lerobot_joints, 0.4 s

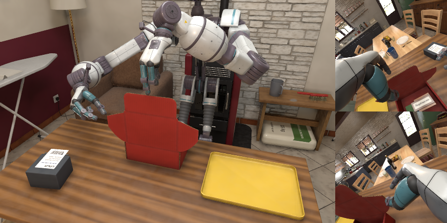R joints 65 50 -36 91 86 -36 49, 867 -237 205, 19 89 -42, 98 -20 0, 15, tips 21 33 153, 23 83 155, 9 54 93. L joints 101 18 -53 87 43 -101 49, 842 -6 349, -1 0 -100, -100 1 1, 39, tips 22 -17 153, 21 -98 154, 9 -55 93. Torso joints 484. Base. Camera 1627 307 699, -84 -27 -48, -30 95 -1
{"right_j1.pos": 65.3, "right_j2.pos": 49.6, "right_j3.pos": -35.6, "right_j4.pos": 90.7, "right_j5.pos": 85.6, "right_j6.pos": -36.3, "right_j7.pos": 48.9, "right_grip.pos": 13, "right_thumb_x.pos": 21.3, "right_thumb_y.pos": 33.0, "right_thumb_z.pos": 153.1, "right_index_x.pos": 22.7, "right_index_y.pos": 83.4, "right_index_z.pos": 154.6, "right_middle_x.pos": 8.6, "right_middle_y.pos": 54.2, "right_middle_z.pos": 93.1, "left_j1.pos": 101.4, "left_j2.pos": 17.7, "left_j3.pos": -52.9, "left_j4.pos": 86.9, "left_j5.pos": 43.3, "left_j6.pos": -101.0, "left_j7.pos": 48.8, "left_grip.pos": 32, "left_thumb_x.pos": 21.7, "left_thumb_y.pos": -17.2, "left_thumb_z.pos": 153.3, "left_index_x.pos": 21.4, "left_index_y.pos": -97.8, "left_index_z.pos": 154.4, "left_middle_x.pos": 9.0, "left_middle_y.pos": -54.6, "left_middle_z.pos": 92.6, "t1.pos": 484.1, "forward.pos": 0.0, "left.pos": 0.0, "turn_left.pos": 0.0}

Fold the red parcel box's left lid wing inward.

{"right_j1.pos": 65.2, "right_j2.pos": 49.7, "right_j3.pos": -35.5, "right_j4.pos": 90.8, "right_j5.pos": 85.7, "right_j6.pos": -36.2, "right_j7.pos": 48.7, "right_grip.pos": 13, "right_thumb_x.pos": 21.4, "right_thumb_y.pos": 32.9, "right_thumb_z.pos": 153.1, "right_index_x.pos": 22.5, "right_index_y.pos": 83.0, "right_index_z.pos": 154.5, "right_middle_x.pos": 8.6, "right_middle_y.pos": 54.3, "right_middle_z.pos": 93.3, "left_j1.pos": 101.3, "left_j2.pos": 17.6, "left_j3.pos": -52.9, "left_j4.pos": 86.8, "left_j5.pos": 43.1, "left_j6.pos": -100.7, "left_j7.pos": 48.7, "left_grip.pos": 33, "left_thumb_x.pos": 21.7, "left_thumb_y.pos": -16.9, "left_thumb_z.pos": 153.3, "left_index_x.pos": 21.4, "left_index_y.pos": -97.9, "left_index_z.pos": 154.3, "left_middle_x.pos": 9.0, "left_middle_y.pos": -54.5, "left_middle_z.pos": 92.1, "t1.pos": 484.1, "forward.pos": 0.1, "left.pos": 0.1, "turn_left.pos": 0.0}
